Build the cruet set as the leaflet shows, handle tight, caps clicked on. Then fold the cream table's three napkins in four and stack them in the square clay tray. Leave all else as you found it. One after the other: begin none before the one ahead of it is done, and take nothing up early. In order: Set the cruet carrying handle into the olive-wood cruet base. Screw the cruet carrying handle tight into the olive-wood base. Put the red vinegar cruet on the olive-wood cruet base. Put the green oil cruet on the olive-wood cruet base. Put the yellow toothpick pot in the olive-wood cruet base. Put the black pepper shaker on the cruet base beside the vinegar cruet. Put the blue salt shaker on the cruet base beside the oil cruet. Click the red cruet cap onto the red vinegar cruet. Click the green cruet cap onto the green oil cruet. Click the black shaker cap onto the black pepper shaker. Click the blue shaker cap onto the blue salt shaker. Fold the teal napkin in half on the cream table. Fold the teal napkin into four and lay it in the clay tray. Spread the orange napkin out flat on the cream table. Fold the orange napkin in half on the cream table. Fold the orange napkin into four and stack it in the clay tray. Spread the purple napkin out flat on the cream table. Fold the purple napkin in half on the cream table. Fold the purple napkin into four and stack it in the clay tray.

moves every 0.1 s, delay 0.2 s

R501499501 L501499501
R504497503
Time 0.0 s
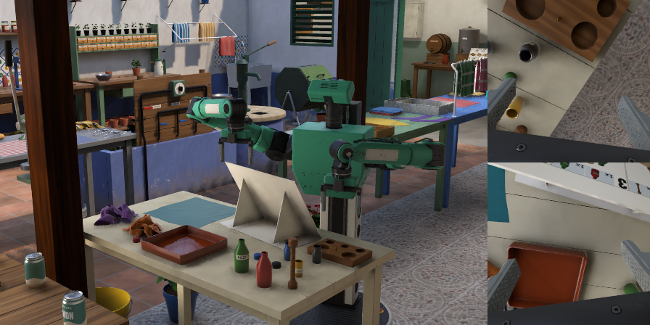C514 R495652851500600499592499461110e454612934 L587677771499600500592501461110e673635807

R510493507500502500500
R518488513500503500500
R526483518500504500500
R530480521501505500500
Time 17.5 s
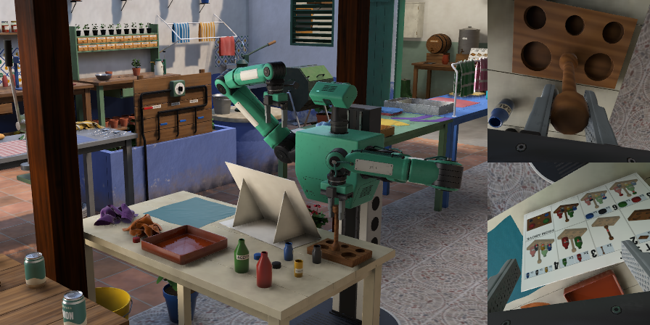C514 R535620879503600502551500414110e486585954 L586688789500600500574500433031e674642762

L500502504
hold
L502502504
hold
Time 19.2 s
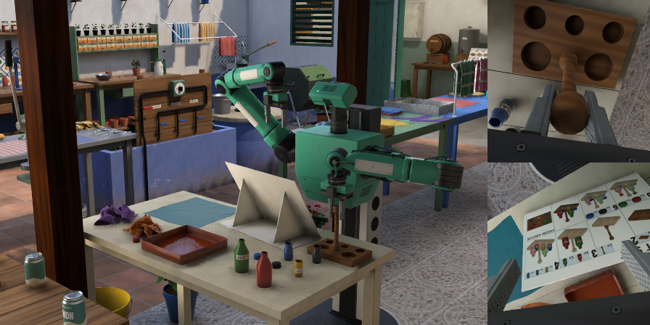C514 R535619879503600502551500414110e486585954 L586688788500600500574500433031e675642762

L500503500
L500502501
L499502501
L499502502
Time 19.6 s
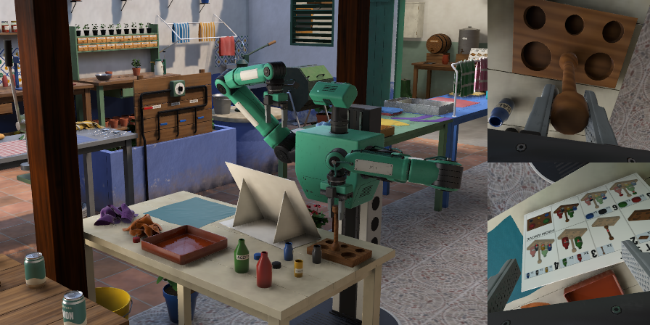C514 R535619879503600502551500414110e486585954 L585688788500600500574500433031e674642762

L499502503
L499502504
L499502504
L499502505
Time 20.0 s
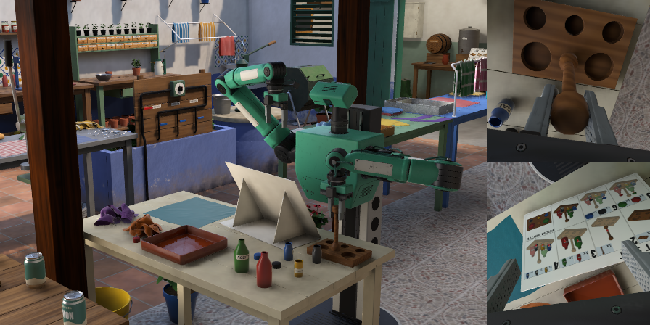C514 R536619878503600502551500414110e486585954 L586688788500600500574500433031e674642762

L499502506
L501502507
L503502506
L504502505
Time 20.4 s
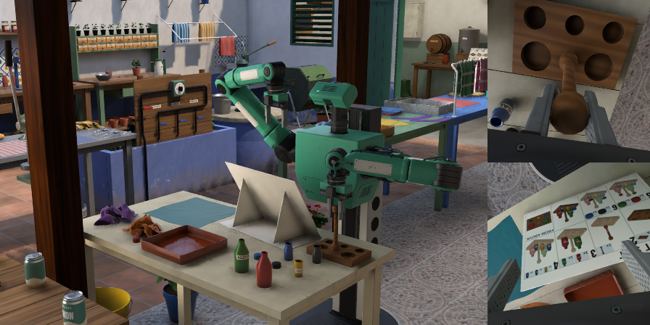C514 R535620878503600502551500414110e486585954 L585688789500600500574500433031e673642762

L504502504
L504503502
L504503500
L504503499
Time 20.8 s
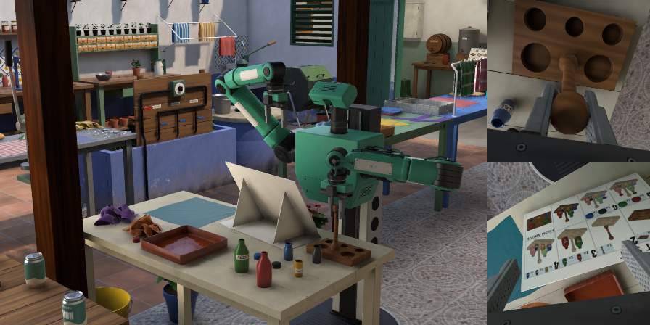C514 R535620879503600502551500414110e486585954 L586688790500600500574500433031e674642762

L505502498
L506502497
L505502497
L503502498
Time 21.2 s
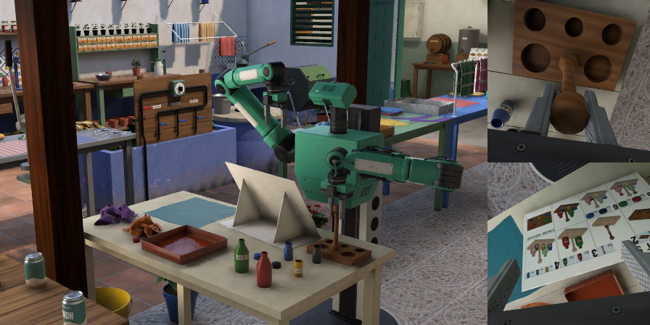C514 R535620879503600502551500414110e486585954 L586688789500600500574500433031e675642762

L502502499
L501503501
hold
L502503502
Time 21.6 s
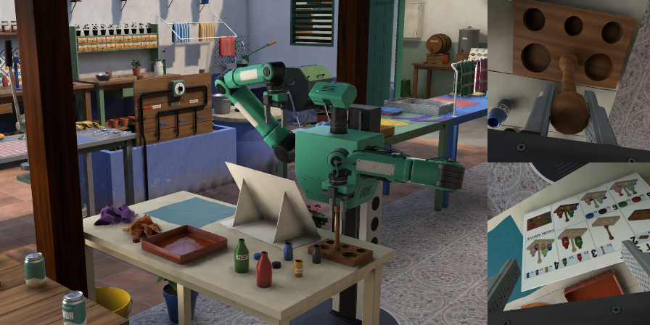C514 R535620879503600502551500414110e486585954 L587688788500600500574500433031e676643763

hold
L501503501
hold
hold
L501502501
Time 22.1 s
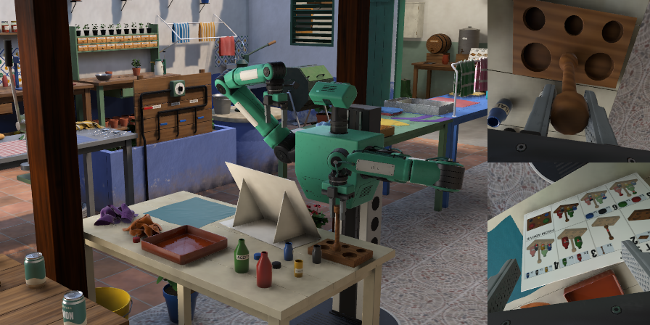C514 R535620879503600502551500414110e486585954 L587688788500600500574500433031e676643762

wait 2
L500503502
L499503501
hold
L499502501
L498502501
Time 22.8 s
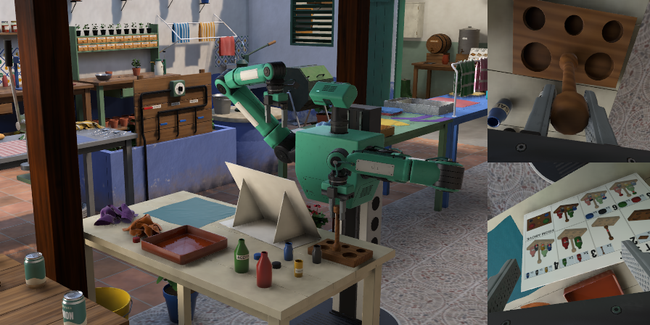C514 R536619879503600502551500414110e486585954 L586688788500600500574500433031e675643762

L496502500
hold
L495503502
L495502503
L495502504
